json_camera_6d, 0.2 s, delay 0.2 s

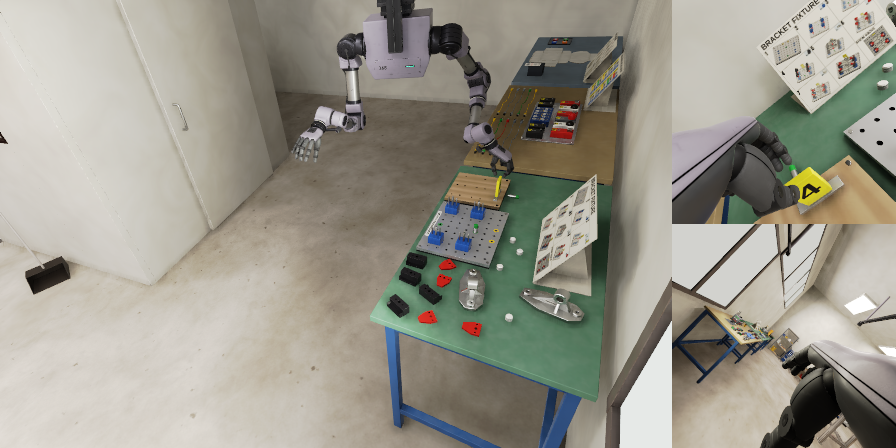R -111 -272 1638, -20 96 17, -36 9 -93, 96, tips 15 -12 123, 26 105 124, 5 106 125, -16 106 122, -40 102 103. L 785 -241 1861, 14 79 60, -85 -22 48, 26, tips 15 -26 124, 22 -67 125, 5 -67 125, -11 -40 66, -27 -37 60. Base. Camera 1152, -13 -79 -60
{"right": {"position": [-0.111, -0.272, 1.638], "rotation": [0.913, 0.249, -0.324, -0.356, 0.093, -0.930], "gripper": 0.096, "thumb": [0.015, -0.012, 0.123], "index": [0.026, 0.105, 0.124], "middle": [0.005, 0.106, 0.125], "ring": [-0.016, 0.106, 0.122], "little": [-0.040, 0.102, 0.103]}, "left": {"position": [0.785, -0.241, 1.861], "rotation": [-0.505, 0.576, -0.643, -0.852, -0.215, 0.477], "gripper": 0.026, "thumb": [0.015, -0.026, 0.124], "index": [0.022, -0.067, 0.125], "middle": [0.005, -0.067, 0.125], "ring": [-0.011, -0.040, 0.066], "little": [-0.027, -0.037, 0.060]}, "base": [0.000, 0.000, 0.000]}

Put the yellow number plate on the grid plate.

{"right": {"position": [-0.111, -0.272, 1.638], "rotation": [0.913, 0.249, -0.324, -0.356, 0.093, -0.930], "gripper": 0.096, "thumb": [0.015, -0.012, 0.123], "index": [0.026, 0.105, 0.124], "middle": [0.005, 0.106, 0.125], "ring": [-0.016, 0.106, 0.122], "little": [-0.040, 0.102, 0.103]}, "left": {"position": [0.789, -0.215, 1.881], "rotation": [-0.506, 0.567, -0.649, -0.852, -0.215, 0.477], "gripper": 0.026, "thumb": [0.015, -0.026, 0.124], "index": [0.022, -0.068, 0.125], "middle": [0.005, -0.067, 0.125], "ring": [-0.011, -0.040, 0.067], "little": [-0.027, -0.038, 0.059]}, "base": [0.000, 0.000, 0.000]}
